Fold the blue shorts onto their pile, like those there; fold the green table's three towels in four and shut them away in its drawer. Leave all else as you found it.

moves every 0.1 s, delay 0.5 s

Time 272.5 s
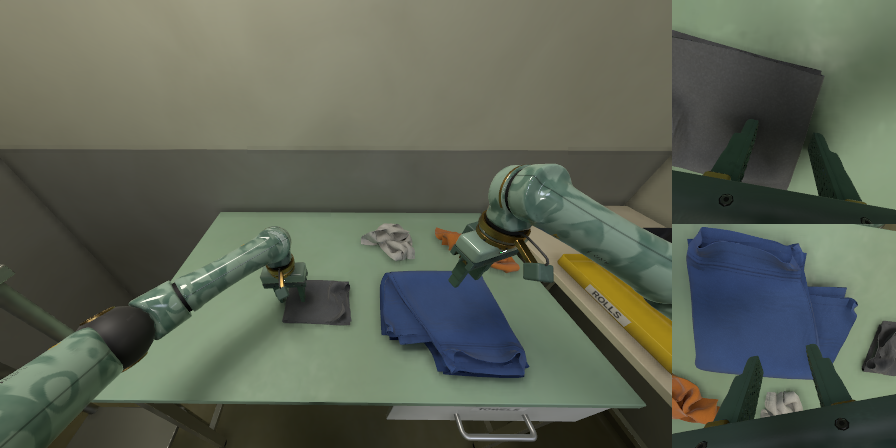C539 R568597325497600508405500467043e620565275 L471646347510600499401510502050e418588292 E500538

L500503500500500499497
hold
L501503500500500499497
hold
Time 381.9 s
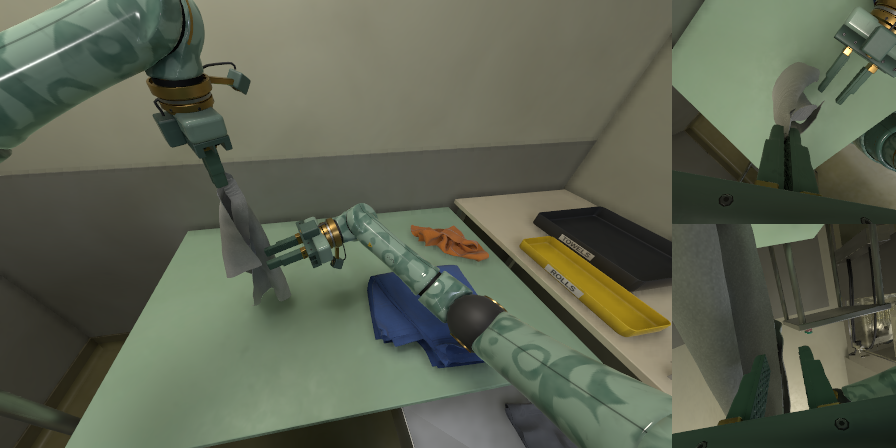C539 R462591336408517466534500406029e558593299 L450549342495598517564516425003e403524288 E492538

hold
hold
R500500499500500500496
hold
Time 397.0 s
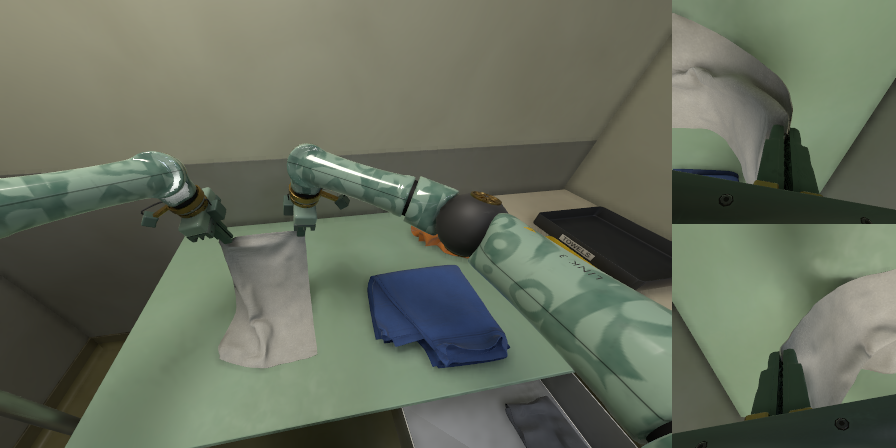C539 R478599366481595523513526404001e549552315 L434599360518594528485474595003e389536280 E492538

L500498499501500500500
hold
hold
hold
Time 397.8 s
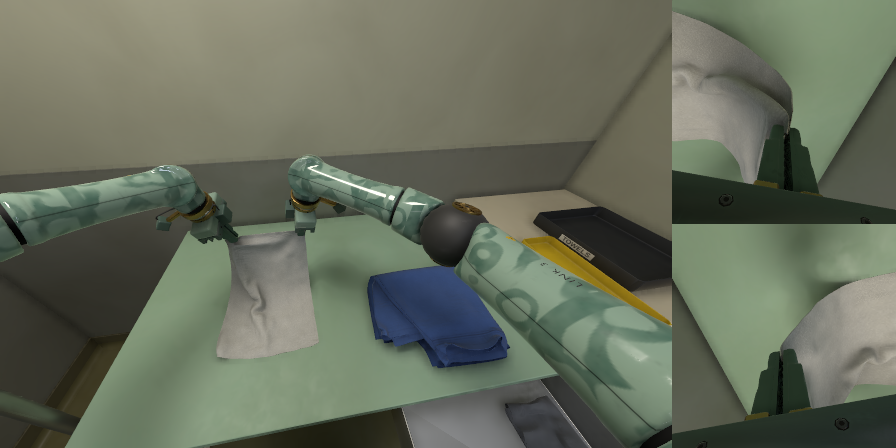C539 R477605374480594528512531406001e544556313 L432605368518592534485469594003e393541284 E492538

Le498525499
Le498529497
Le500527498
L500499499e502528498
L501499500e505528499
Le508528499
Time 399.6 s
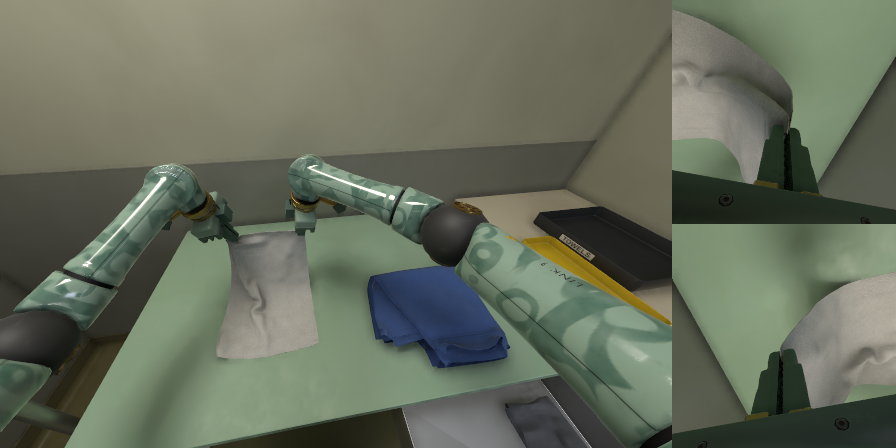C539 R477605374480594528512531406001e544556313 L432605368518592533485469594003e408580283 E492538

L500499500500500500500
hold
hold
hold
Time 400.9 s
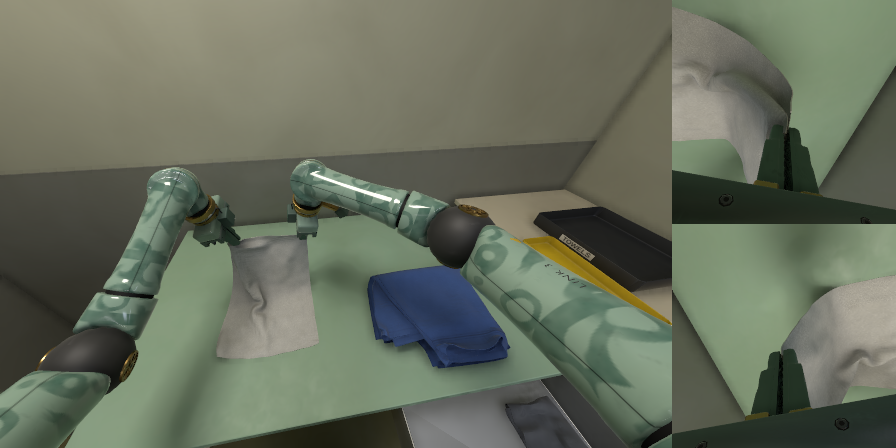C539 R479607371481594528512530405001e548558314 L434607365518593532485470594003e417588282 E492538

R504512474503500501500 L504513475503500500500
R504513476503500501500 L505513476503500501500
R503513478503500500500 L504513478503500501500
R503514479503500500500 L503514479503500500500
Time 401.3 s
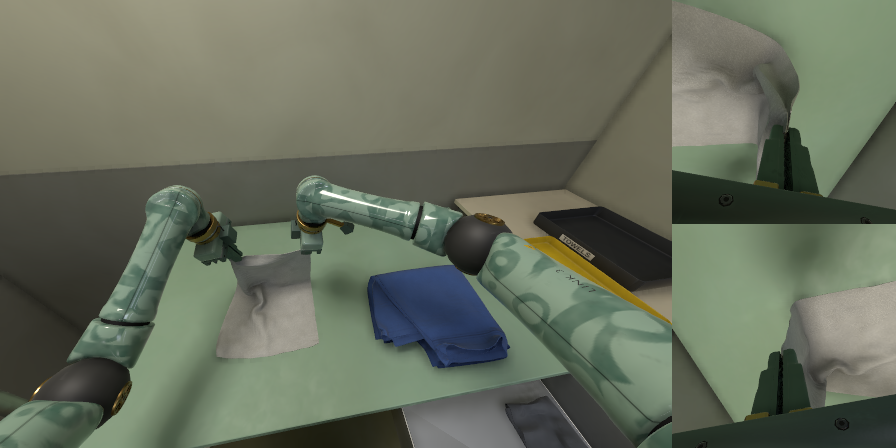C539 R481613362481594527512530405001e556562314 L437613355518593532485470594003e415596275 E492538

R503515480503500501500 L503515480503501500500
R503514480503500501500 L504515481503501501500
R503515481503500500500 L504515481503500501500e502513474
R503515482504500500500 L503515481503500500500e503512473
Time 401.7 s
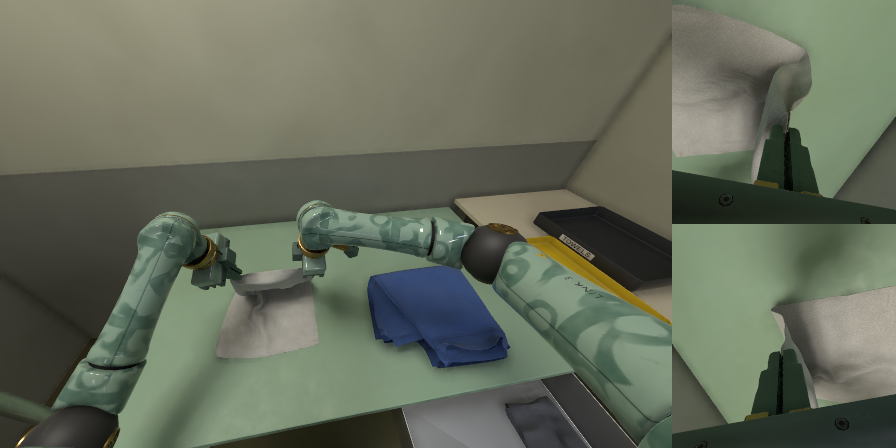C539 R483619350480592532511535407001e564567312 L439619343517591537485465592003e413606261 E492538

R502516482504500501500 L503516483503500500500
R502515483503500501500 L502516484504500500500
R502516485503500500500 L503516485504500501500
R502516486503500500500 L502516485503500501500
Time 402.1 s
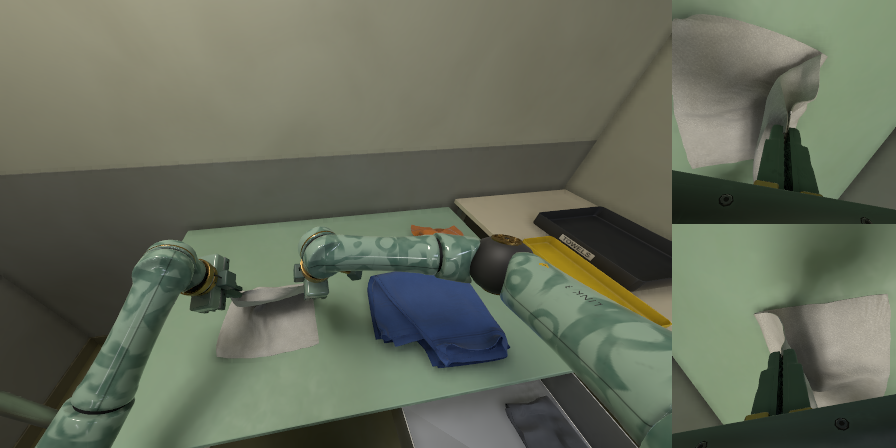C539 R484625342479591536511539408001e566570311 L440624336517590541486461591003e412610253 E492538

R502516486504500501500 L502516486503500500500
R503516487503500501500 L502516487503500500500
R502516488503500501500 L503516488503500500500
R502515489503500500500 L502516489503500501500
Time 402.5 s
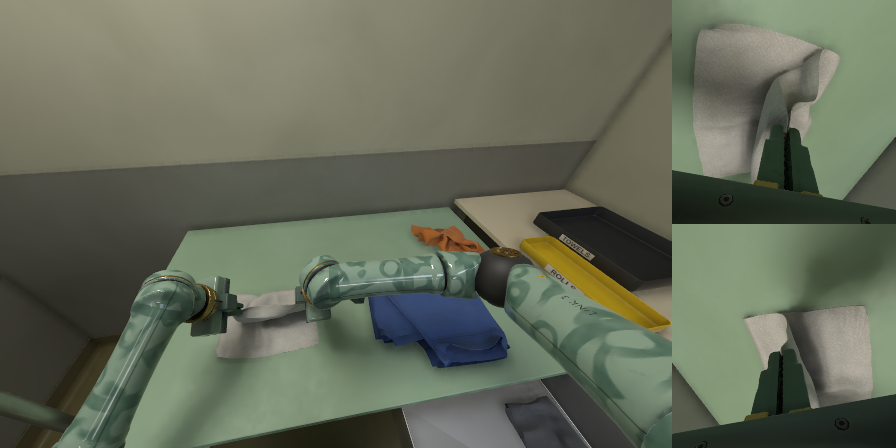C539 R485632334479589541511544411001e568577308 L441632328516587546486456589003e412616239 E492538

R501510493 L501510493
R500503497501500500500 L500503497501500500500
L500500500
hold
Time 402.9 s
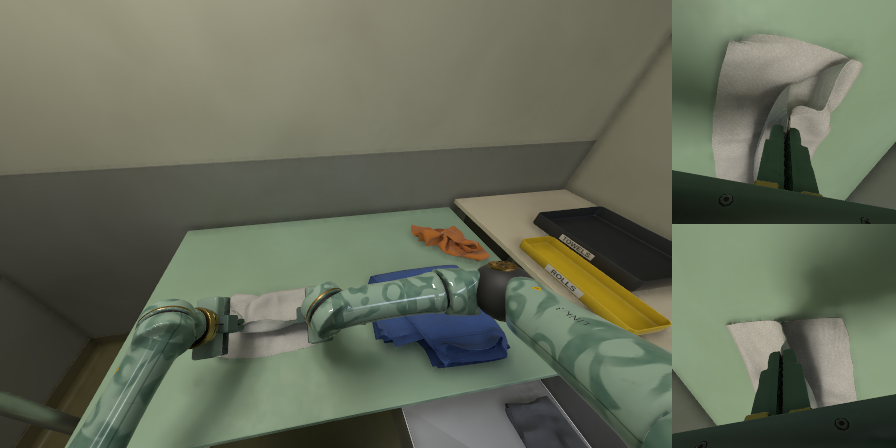C539 R486639329478587545510548413001e569581306 L441638323516586549486453587003e412617232 E492538

hold
hold
R500500500 L500500499
R501503498502500500500 L500503497502500501500
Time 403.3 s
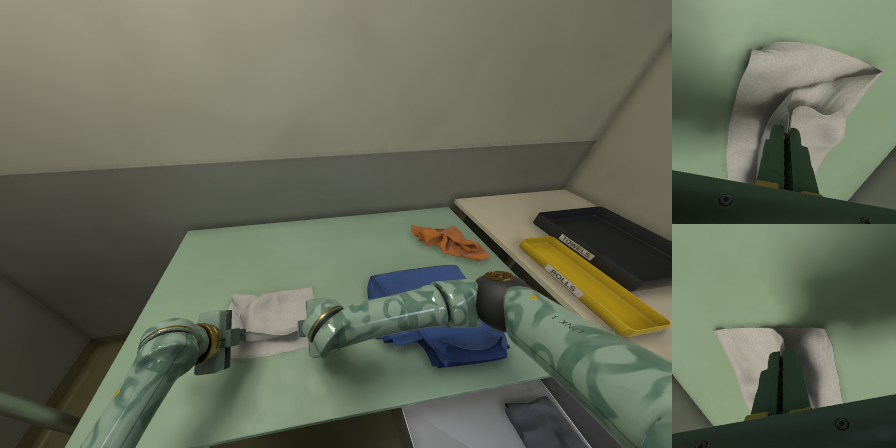C539 R486643327478585547510550414001e569584304 L442643320515584552486450586003e411617226 E492538

R501507495504500501500 L500506495504499502500e505502487
R501509493505500501500 L500508493505499503500
R502508493505500500500 L500508493505498503500
R501508493505500500500 L501508493504499503500
R501508495504500500500 L501508494504499502500
R501505496503500500500 L500505496503499501500
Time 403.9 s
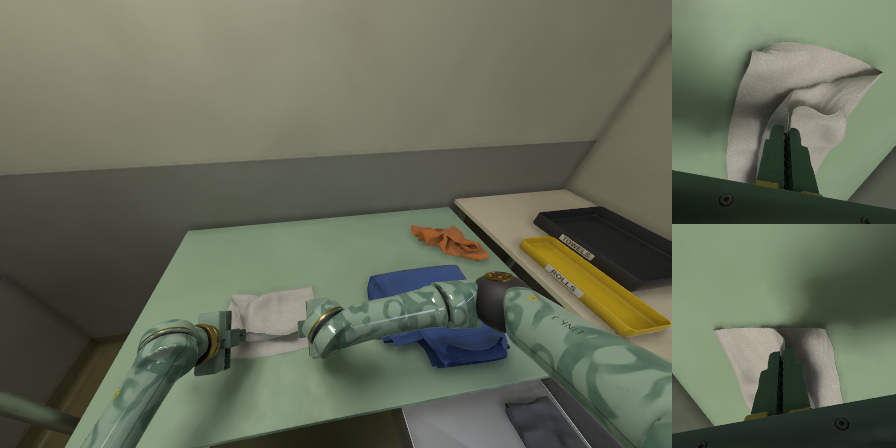C539 R486644326478585548510551415001e569585304 L442644320515584552486449585003e411617225 E492538

hold
hold
hold
R500500500
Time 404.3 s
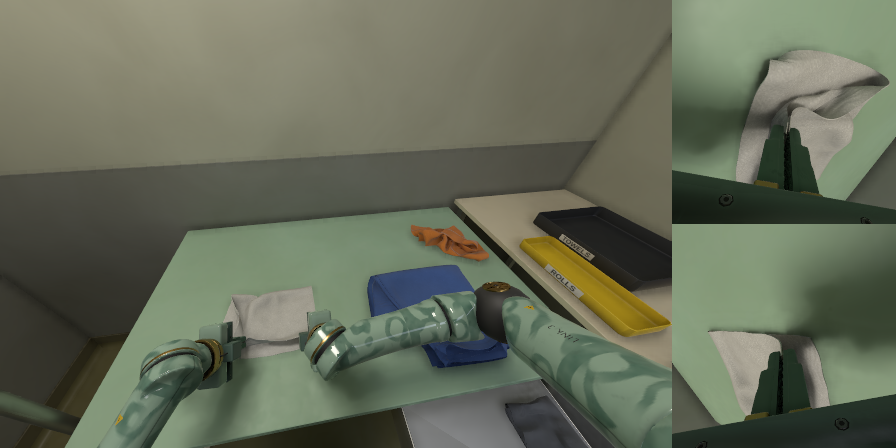C539 R487648323478581555510558419001e569590301 L442648317510580559487443581003e413618217 E492538

hold
L500500500500500500510
L500500499500500500506
L501499499500500500504
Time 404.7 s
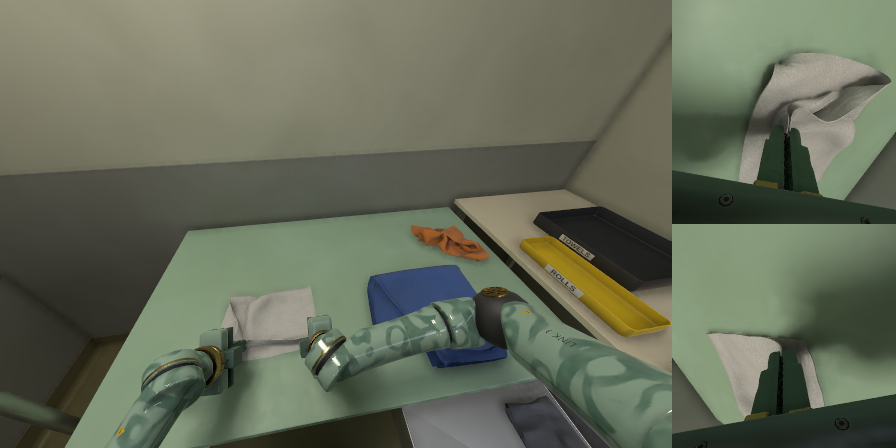C539 R487649323478580556510559420001e569590300 L442649316509579560487441580003e413618216 E492538

L501499498
L501500498500500500509
L500500498
L500499498499499500500
L499496497496497499500
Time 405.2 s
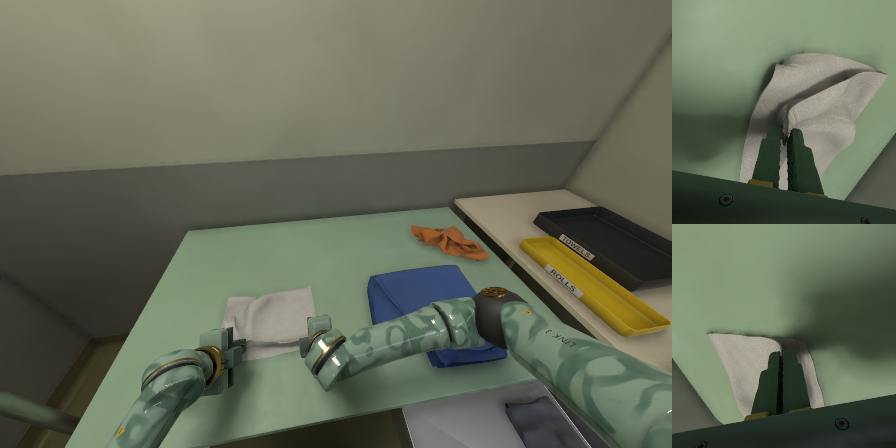C539 R487649323478580556510559420001e569590300 L442649316509579560487441580017e413618216 E492538

L498491496493495497500
L495486496492493497500
L493481496492493497504
L492478495491493497500
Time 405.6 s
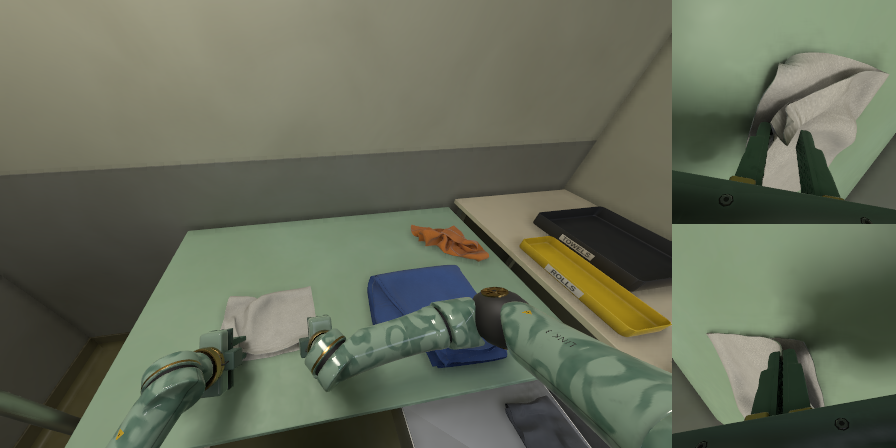C539 R487649323478580556510559420001e569590300 L442649315509580560487441580026e413618215 E492538

L493479495492494497500
L496487497
hold
hold
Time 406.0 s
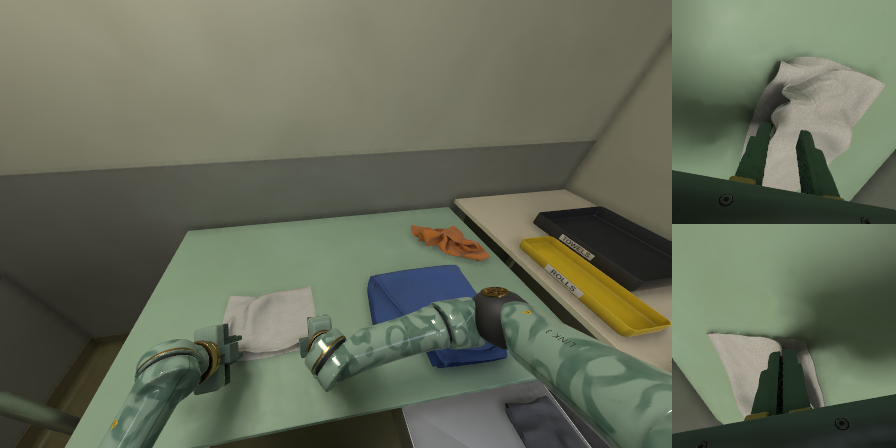C539 R487649323478580556510559420001e569590300 L441644314507585553478450584028e415619218 E492538

hold
hold
L503502503494499503503e512503516
L505505507488499506505
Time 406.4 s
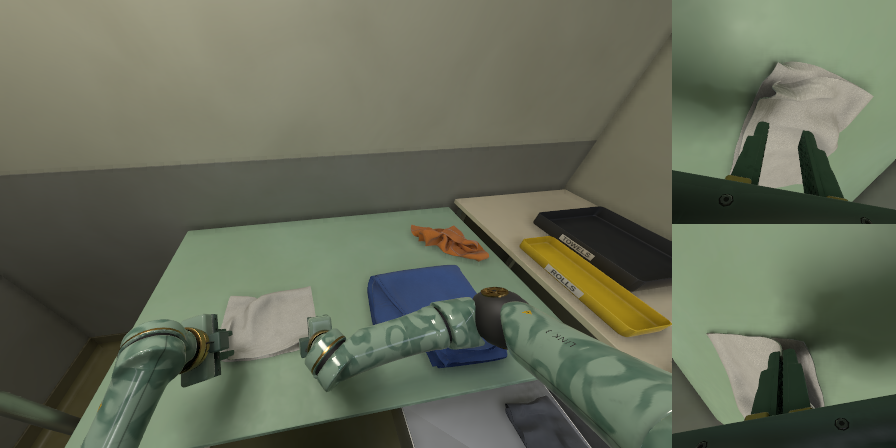C539 R487649323478580556510559420001e569590300 L438638312507589546471458586030e418620224 E492538

L507507510486500508500
L505507508487500508500
L503507506487500508500
L503508505486500508505
L502509505486500508500
L501510504487500508500
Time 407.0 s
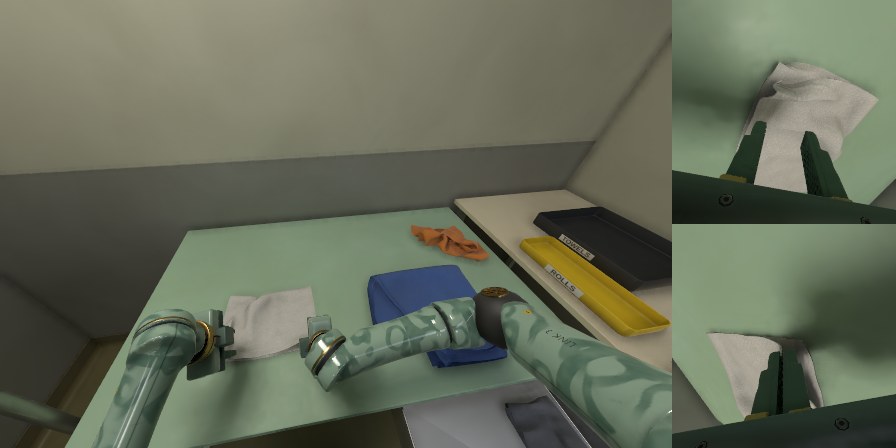C539 R487649323478580556510559420001e569590300 L440639314502593536472466590035e425620233 E492538

L499511503489500505500
L498513502492500501500
L496513501493500499500
L494510500494499499500
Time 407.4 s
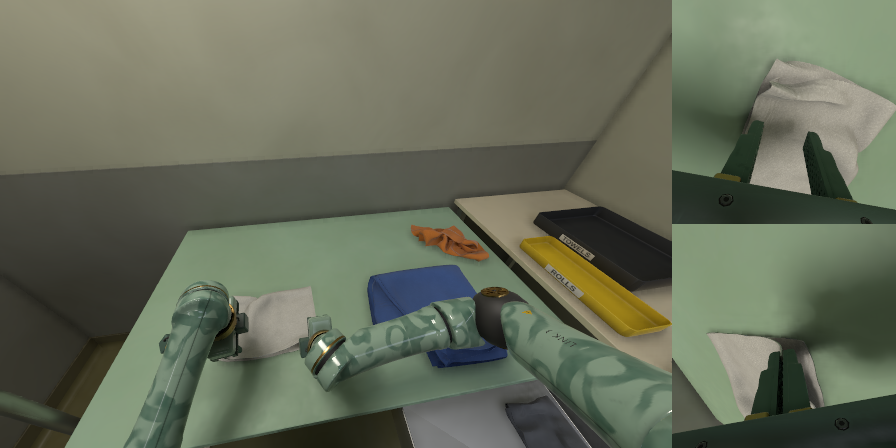C539 R487649323478580556510559420001e569590301 L441642317492598519476480595040e433620242 E492538

L494505500
L493501499499500500500
L490500499
L488500498
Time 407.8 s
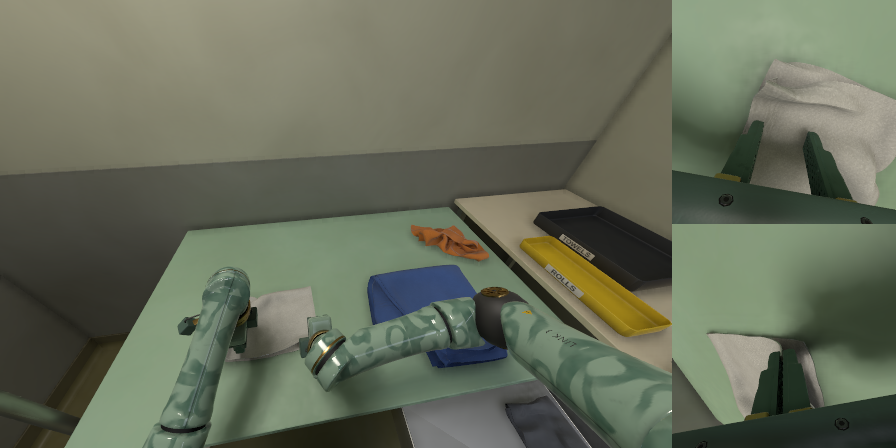C539 R487649323478580556510559420001e569590300 L441647318486599502477494597040e439618249 E492538

L486500498
L485500498
L483500497
L481499497
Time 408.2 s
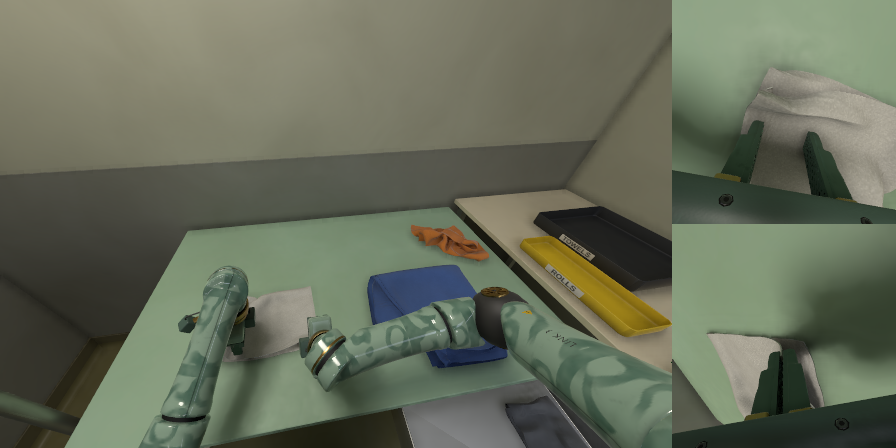C539 R487649323478580556510559420001e569590300 L438650318486599496476501597040e438617251 E492538

L479499497
L479499497
L487500497
L495500498
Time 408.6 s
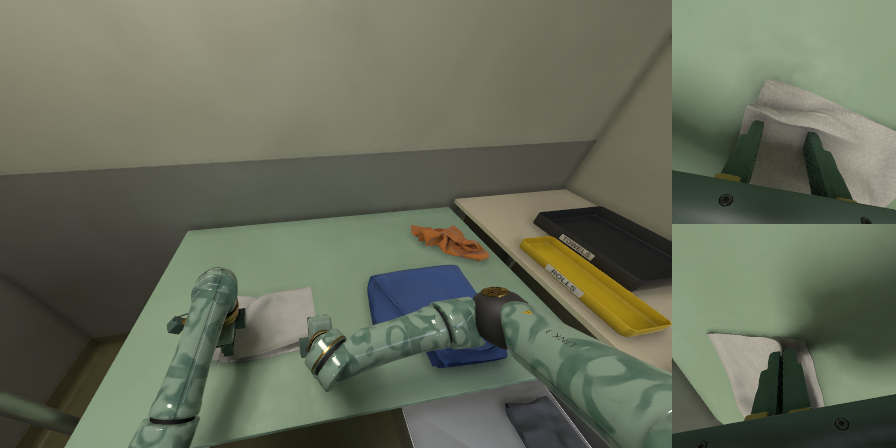C539 R487649323478580556510559420001e569590300 L433651318486599496477500597040e435617250 E492538

hold
hold
hold
hold
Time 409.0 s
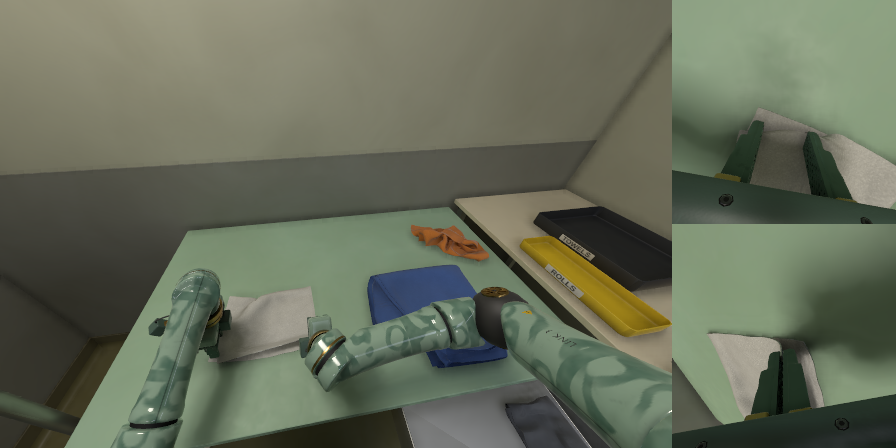C539 R487649323478580556510559420001e569590300 L424650316487599496476500597040e430617249 E492538

R500499500500500500510 L499493502501494499500
R500499499500500500514 L497487503502487497503
L497485504502485496500
R500499498500500500508 L497486504502485496503
R500499498 L498487504502484497500e532494515
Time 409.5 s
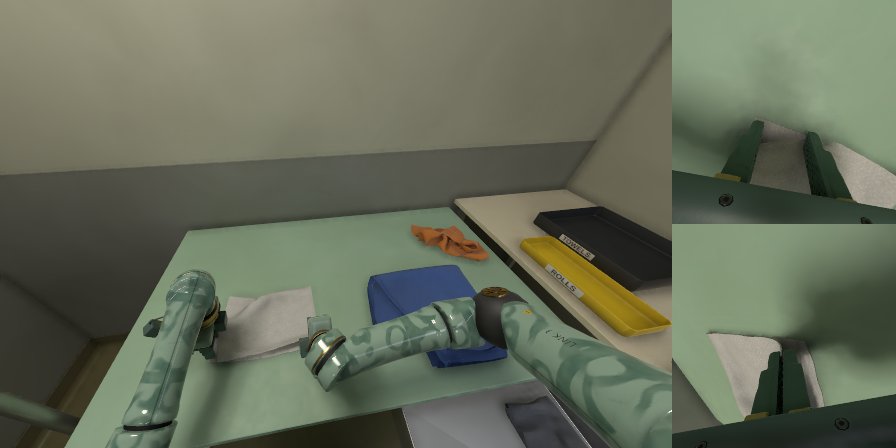C539 R487649323478580556510559420001e569590300 L423651316486599496476500597040e429617249 E492538

R500499498 L498489504501484497500e533492516
R501497497499501501500 L500489505501484498500e526491515
R502495496498501501500 L500490505501484499500
R503492495498501501500 L501490506501484500500
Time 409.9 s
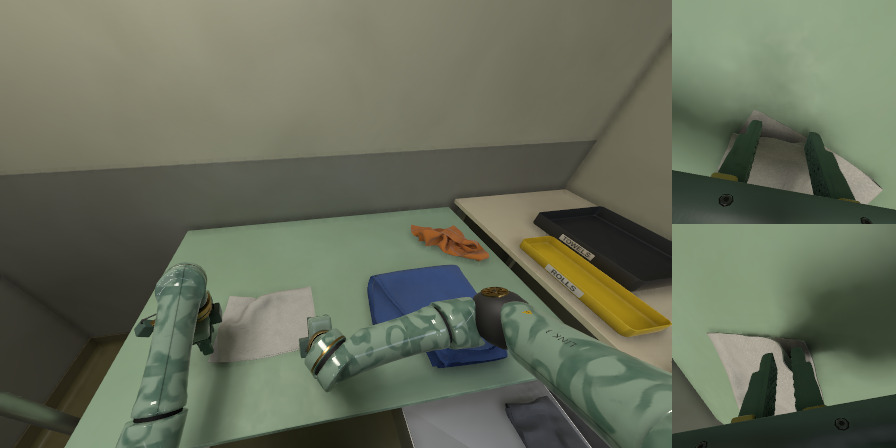C539 R487649322478580556510559420024e569590300 L422646317492600497460500592044e435617251 E492538

R504489495498502501504e504495503 L501490507501484500503
R506486495498502501500 L502490508501484500500
R506484494498502501500 L502491508502483499500
R507482494498502500500 L503492508502483499500
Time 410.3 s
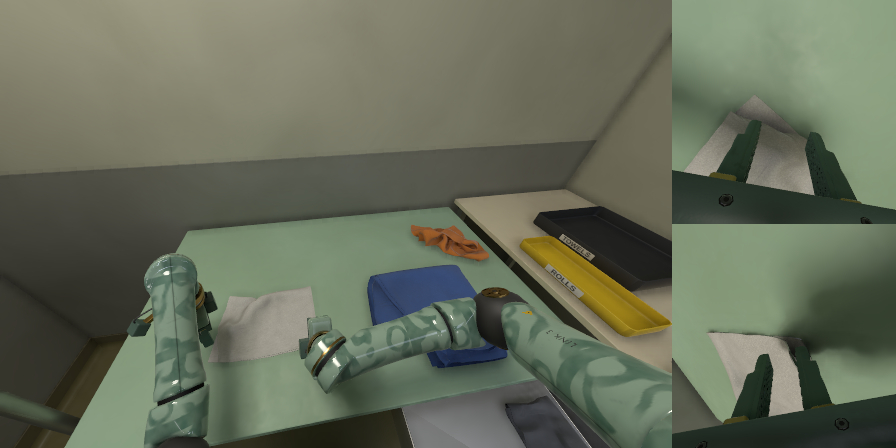C539 R487648321478581555509558419023e570590300 L421641320497600497437500578044e448613259 E492538

R508482495498502500500 L503493508501484499500
R508482497498502501500 L503495507501484499500
R508481499498502501505 L503497507501483499503e500497504
R509481500497504502500 L503498506501483499500e497498503
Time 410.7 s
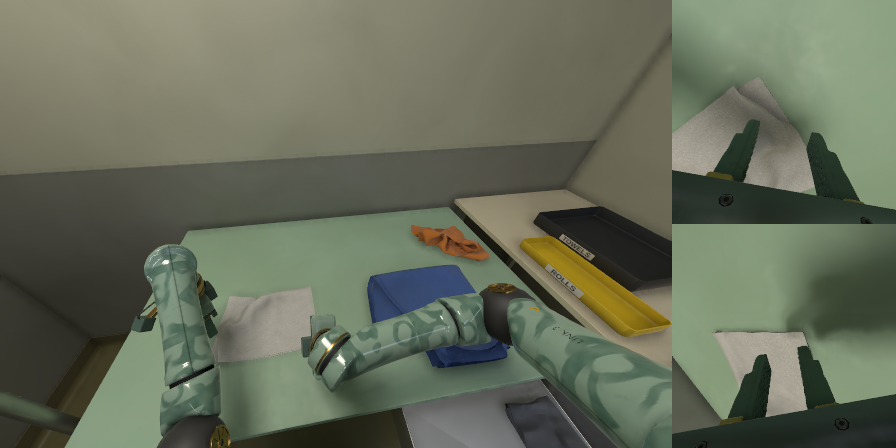C539 R489642319478582553506556417027e572588301 L422637323498600498420500561047e452609264 E492538

R511481501496506504500 L502499506501483498500
R514480502495507504500 L503500505500483497500
R517478503495507504505 L504500505500483497500
R519476503495507504500 L504501505500483497500e501497504
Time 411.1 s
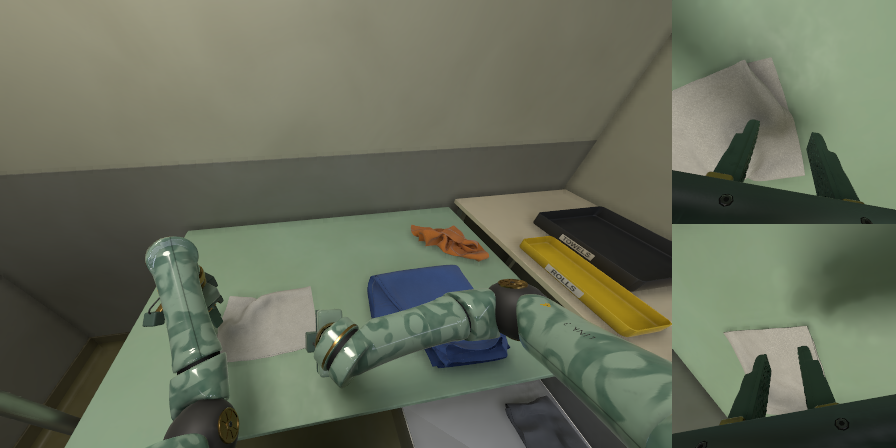C539 R493634317478583551503553415032e575586302 L424635326500600499408501539049e454607267 E492538

R521475503495507505500 L504501504500482497503e500498503
R523474504496507505500 L504502504500482497500e499499502
R523476504496507504500 L504502504500484497500e498500500
R514485502497505502500 L502501502500490498500
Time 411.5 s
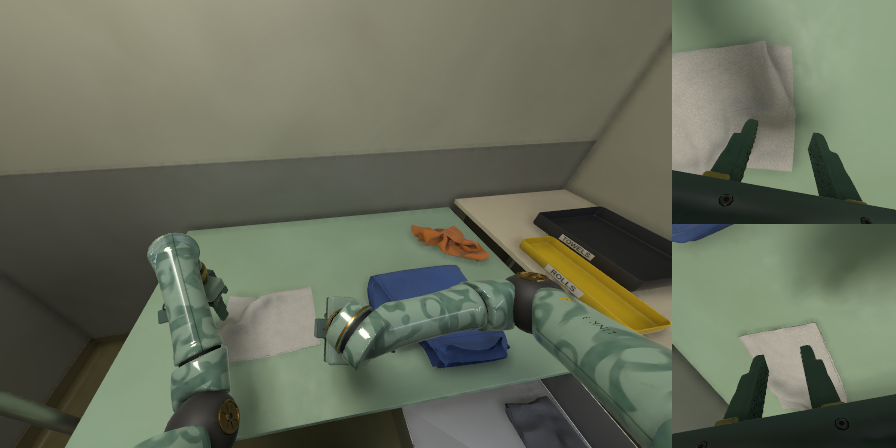C539 R498626318478585548492547412037e582582303 L425635329504600500401504515050e455605269 E492538

R504494500499502500503 L500500500
hold
hold
hold
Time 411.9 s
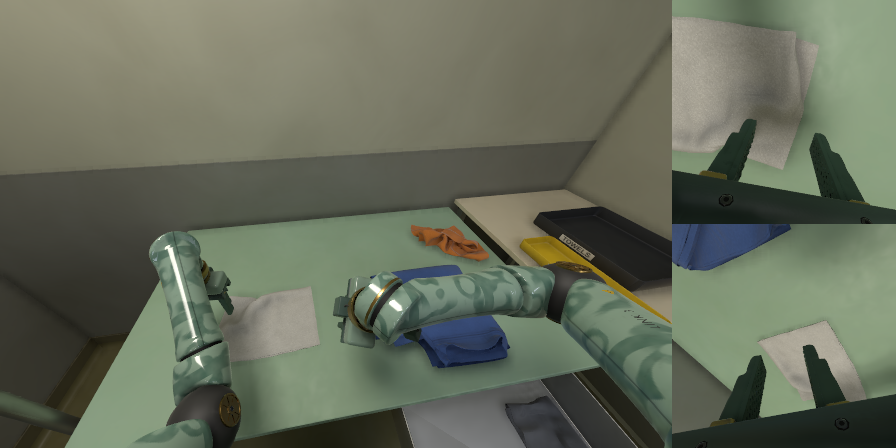C539 R507616319476586545481541411037e590576302 L426636331508600501401508492053e455604270 E492538

hold
R514496507498506504500 L500502499
R529492514497512507500 L500505500500501500500
R536490516496515508500 L501505500
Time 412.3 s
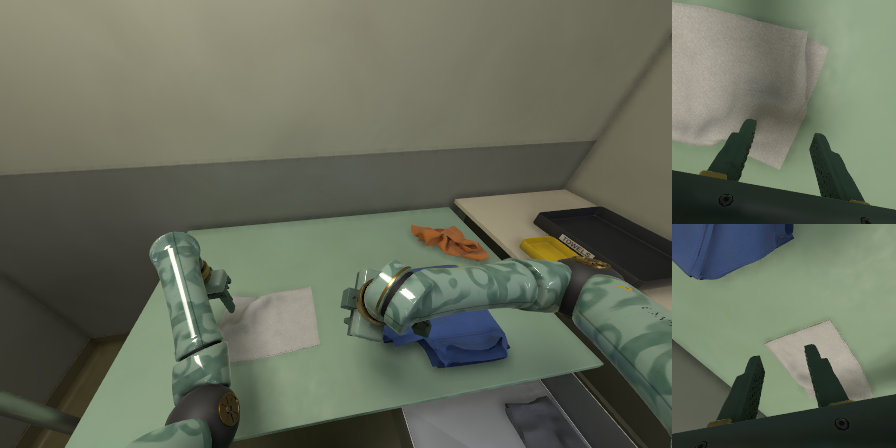C539 R509613320477587544478540411040e593574302 L427636331509600501401509486053e454604270 E492538

R535490515496515508500 L501505500500501500500
R534490516496515508500 L500506500
R535490516497515508503 L500506500500501500500
R535490517497515508500 L500505500
R535490516496515508500 L500505499501501500500
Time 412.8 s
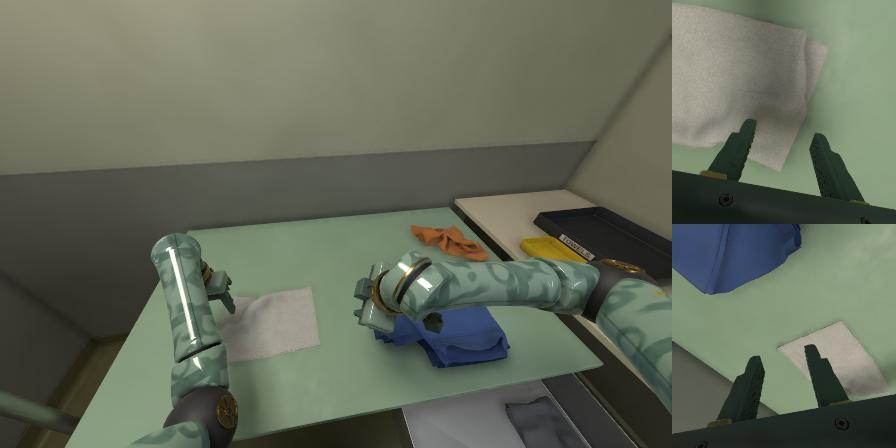C539 R517611323476586544465535413040e599572299 L427638331509600501401509487053e454605270 E492538

R535490516496515508500 L500505499501501500500
R535490516497515508500 L500505500500501500500
R534490516497515508500 L500505500500501500500
R535490517496515508500 L500506500500501500500
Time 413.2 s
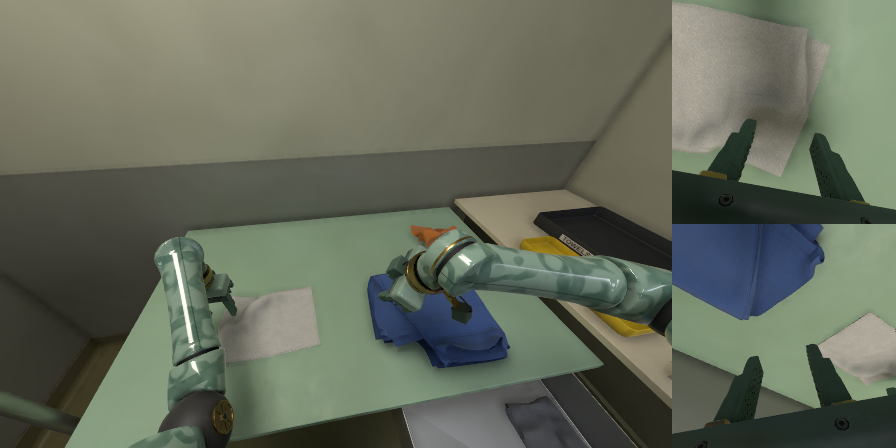C539 R532607330476586545443525422043e614567290 L427640331509600500401509488053e452606268 E492538

R535490517496515508500 L500506500500501500500
R532491515497513508500 L500505500500501500500
R520494509498508505500
hold
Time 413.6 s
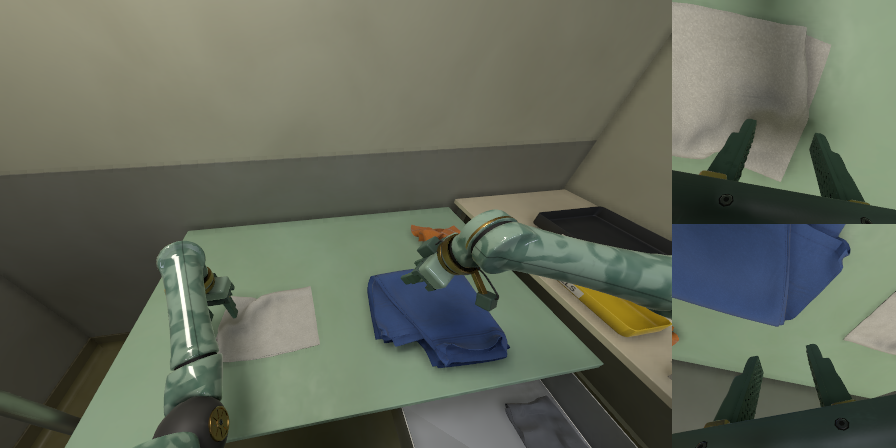C539 R547603337475585546425513436043e623561280 L427642331509600501401509489053e450607267 E492538

R500499500 L500500500
hold
L500501500
L500509500
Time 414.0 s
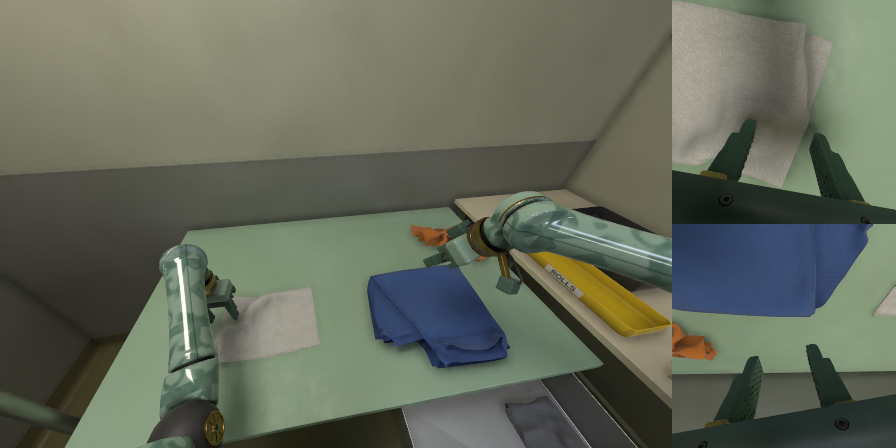C539 R561599344475585547412500452043e629555272 L427645331509600500401509491053e449608266 E492538

L501517500501501500500
L500517500
L500513500
L500509500
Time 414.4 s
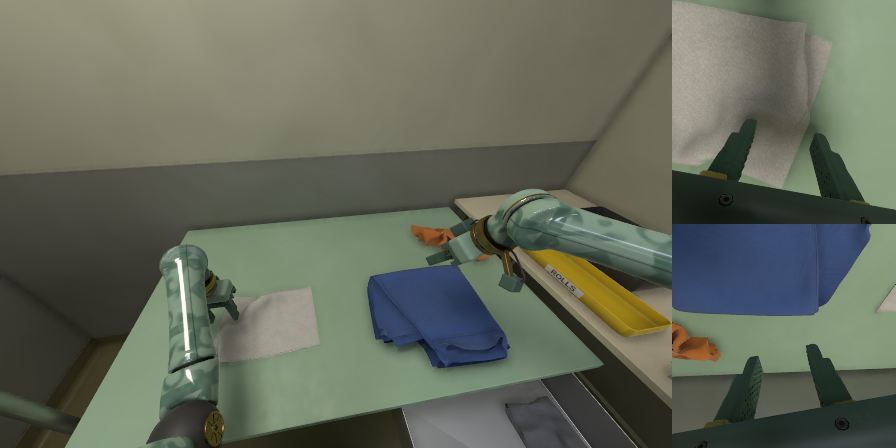C539 R561599344475585547412500452043e630555271 L427645331509600501401509491053e448608266 E492538

L500507500e493502497
Le495502498
hold
hold
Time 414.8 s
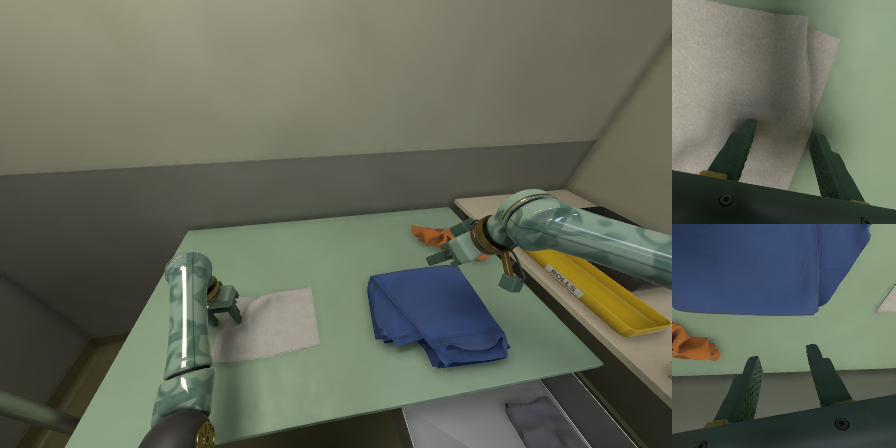C539 R561599344475585547412500452043e630555271 L427651332509600501401509492053e446610264 E492538

L500501499
L500501499500500500496
hold
L500501499500500499497
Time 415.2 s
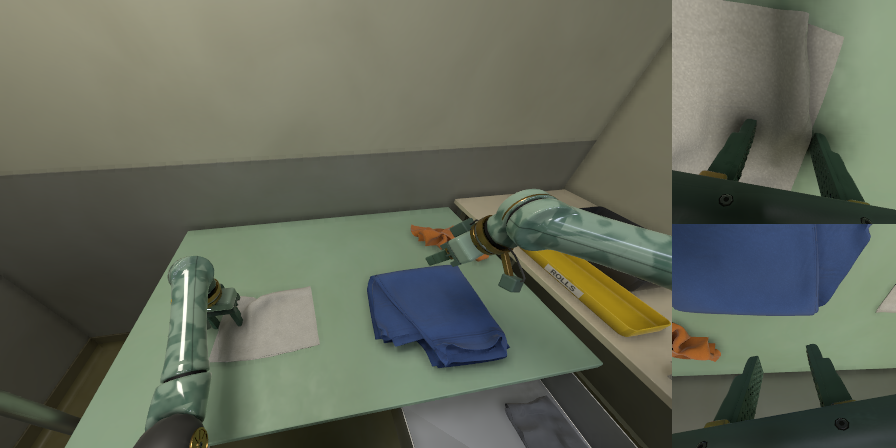C539 R561599344475585547412500452043e630555271 L427653332508600501401508492053e443611263 E492538

hold
hold
L500501500500500500496
hold
L500501500500500499497
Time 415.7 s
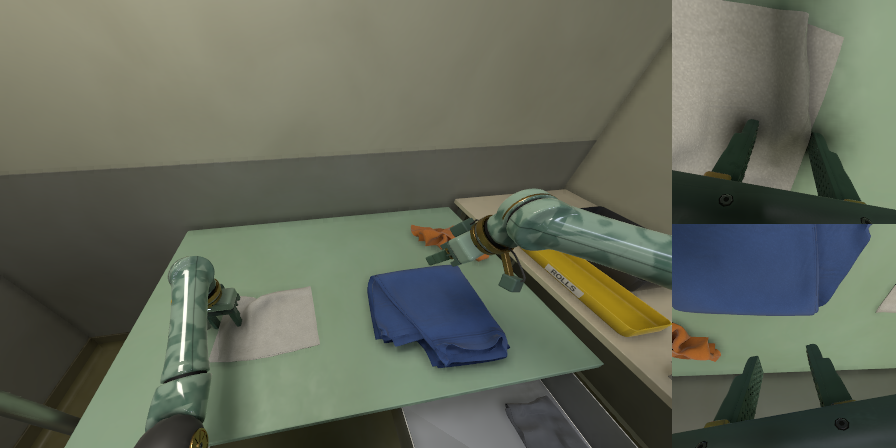C539 R561599344475585547412500452043e630555271 L427653332508600501401508492049e443611263 E492538

hold
hold
L500501500500500500500
L500501500500500500496
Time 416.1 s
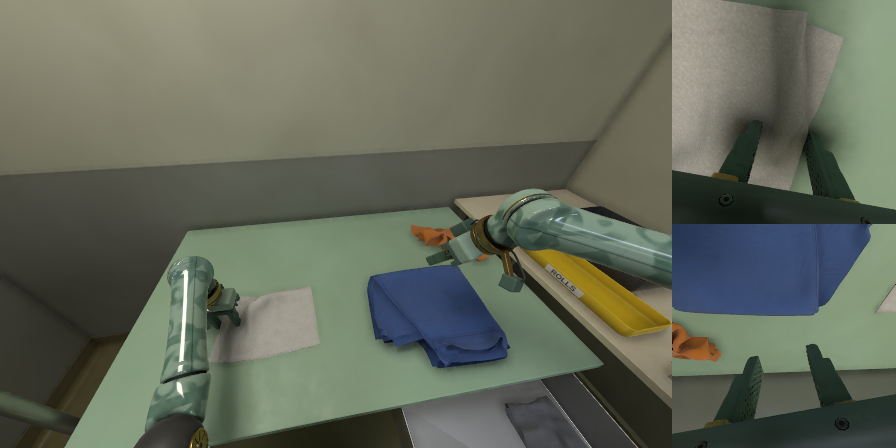C539 R561599344475585547412500452043e630555271 L427653332508600501401508492043e443611263 E492538

hold
L500501500500500500497
hold
hold
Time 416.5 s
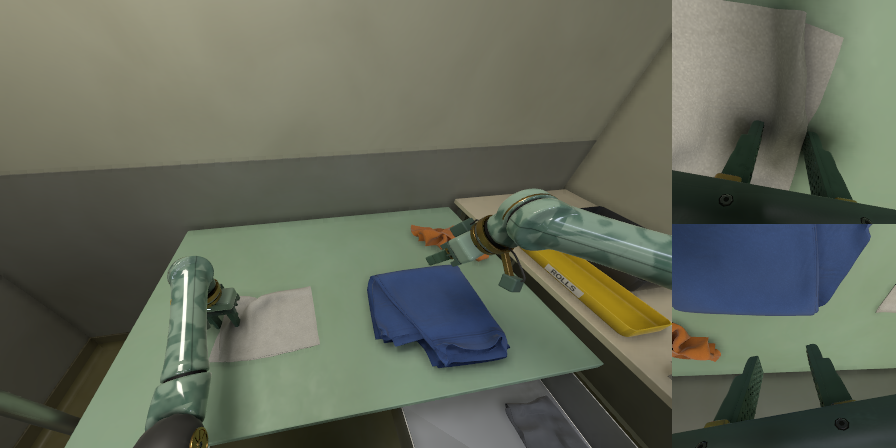C539 R561599344475585547412500452043e630555271 L427653332509600501401509491039e443611263 E492538

hold
L500501500501500499496
hold
L500501500500500499497
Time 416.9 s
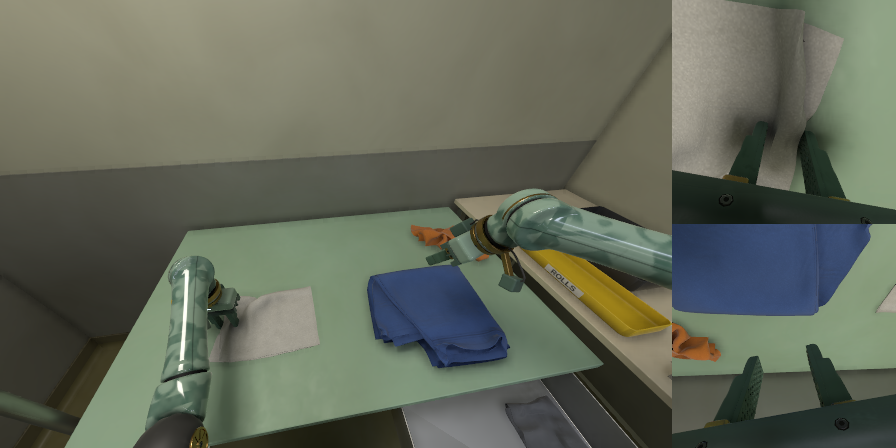C539 R561599344475585547412500452043e630555271 L427653332508600501401508491032e443611263 E492538

hold
L500501500500500500500
hold
L500501500500500500496
hold
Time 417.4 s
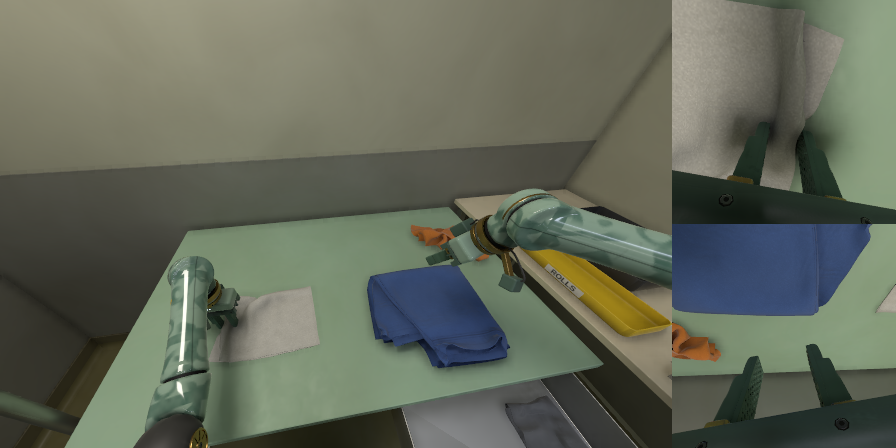C539 R561599344475585547412500452043e630555271 L427653332508600501401508491028e443611263 E492538

L500501500500500500497
hold
hold
hold
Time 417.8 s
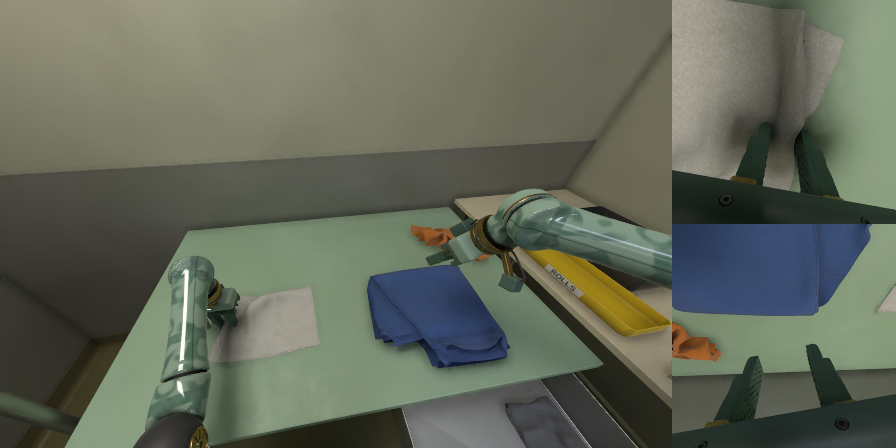C539 R561599344475585547412500452043e630555271 L427653332508600501401508491025e443611263 E492538

L500501499501500499496
hold
L500501499500500500497
hold
hold
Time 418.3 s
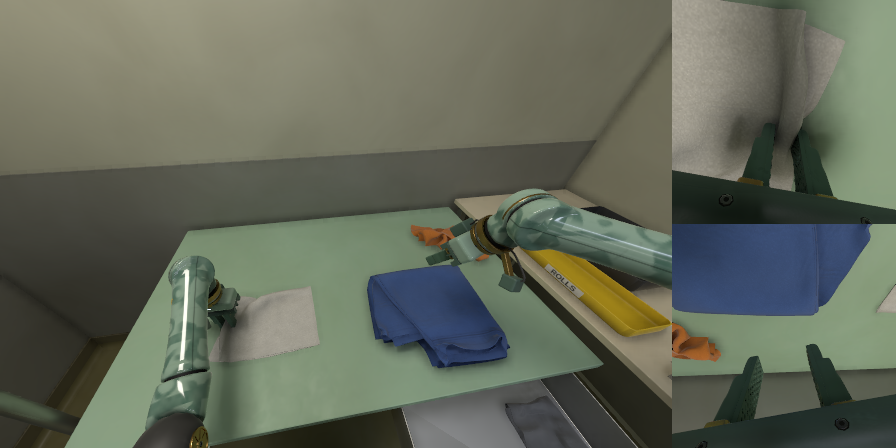C539 R561599344475585547412500452043e630555271 L427654332508600501401508491018e443611263 E492538

hold
L500501500500500500497
hold
L499502500500500500497
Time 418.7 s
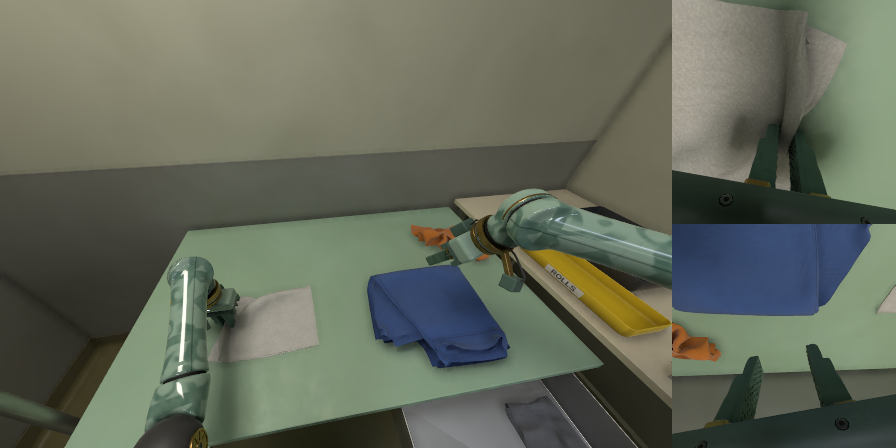C539 R561599344475585547412500452043e630555271 L427654332509600501401509491012e443611263 E492538

hold
hold
hold
hold
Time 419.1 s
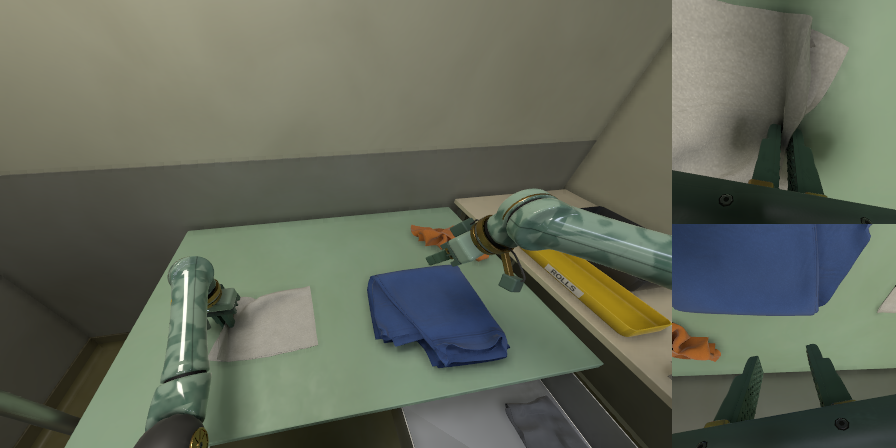C539 R561599344475585547412500452043e630555271 L427653332509600501401509491008e443611263 E492538

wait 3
Le492502497
Le479503494
Le469503492
Le465502492
L500503499e463499493
Le462496495
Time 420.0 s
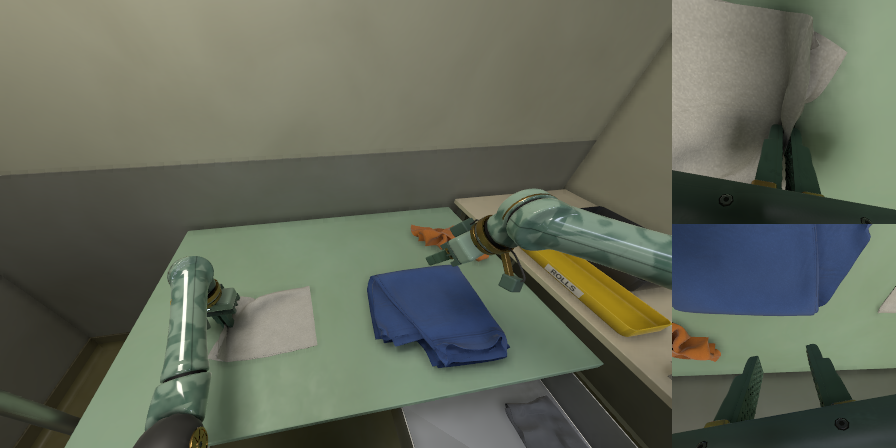C539 R561599344475585547412500452043e630555271 L427653332509600501401509491005e442611263 E492538

Le461492496
L500503498e461489498
Le463486500
Le464483502
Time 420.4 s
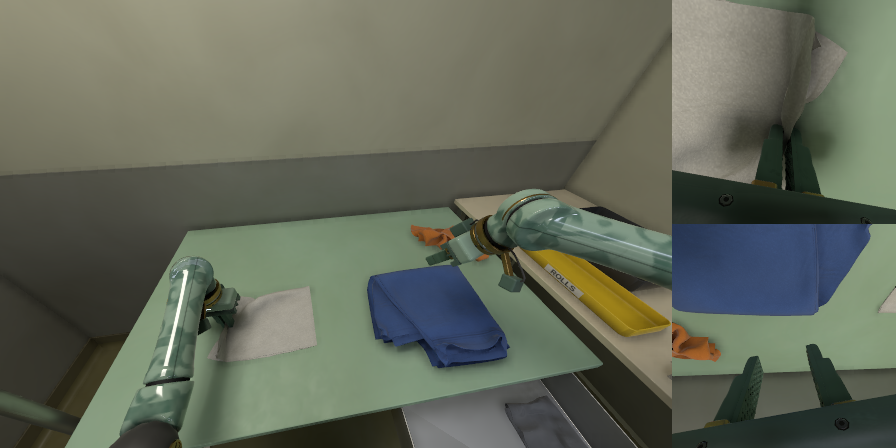C539 R561599344475585547412500452043e630555271 L427653332508600501401508491005e428612260 E492538

Le467480504
L500502498e472481504
L501497498499500501500e484487503
L501490498500500502500e492492503
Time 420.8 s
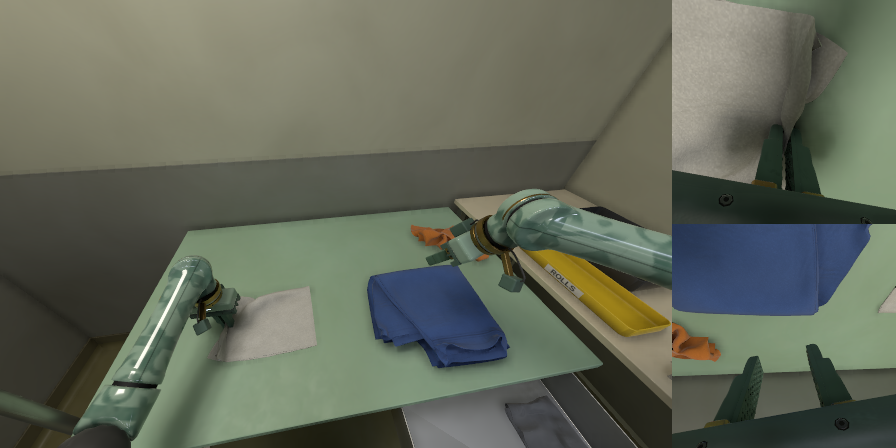C539 R561599344475585547412500452043e630555271 L427653332508600502401508491005e416609260 E492538

L503485500500500502500e493492504
L504484500500500502500
L505484501500500503500
L505483501501500503500
